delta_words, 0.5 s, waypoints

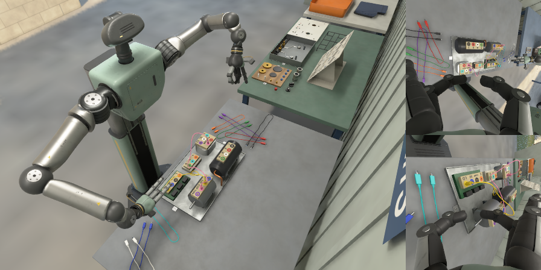R -251 1097 576, 34 64 69, 49 -75 45, 22, tips 0 -21 129, 23 101 131, 0 19 131, -23 95 135. L 130 833 1073, -9 83 -56, -53 -52 -68, 22, tips 0 21 129, 23 -103 129, 0 -19 130, -23 -100 132. Base. Camera 1247, -3 75 66, 100 4 0

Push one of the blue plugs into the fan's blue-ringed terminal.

R left 16 down 18 near 24 tipnear 18 ccw 21 tipright 23t500501500i500503497m500500499r500504496 L right 0 open 1t500500500i500501500m500500500r500496496 B500500500
